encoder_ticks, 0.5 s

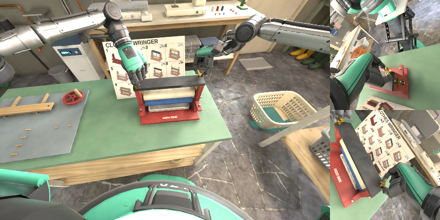R joints 101 46 -99 96 90 -48 7, 556 -95 218, 0 0 -100, 71 70 0, 6, tips 5 32 123, 17 61 125, 7 44 71, -10 41 62, -21 40 57. L joints 96 43 -93 80 128 -94 -101, 461 167 218, 0 -1 -100, 74 67 -1, 6, tips 21 -32 124, 15 -64 125, 7 -44 68, -10 -41 61, -22 -40 55. Torso joints 282. Base. Head 6 50. Camera 113 8 546, 57 7 -82, 11 -99 -1
3196,2568,918,3141,3067,1503,2128,6,5,32,123,17,61,125,7,44,71,-10,41,62,-21,40,57,3141,2540,984,2956,3508,974,901,6,21,-32,124,15,-64,125,7,-44,68,-10,-41,61,-22,-40,55,282,0,0,2048,2117,2616

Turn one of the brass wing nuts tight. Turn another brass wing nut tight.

3213,2567,902,3142,3065,1506,2140,7,15,30,124,15,62,125,7,44,72,-10,41,63,-22,40,58,3156,2464,962,2896,3480,849,704,4,15,-32,124,15,-61,125,6,-44,68,-10,-42,59,-21,-40,54,281,0,0,2048,2117,2616
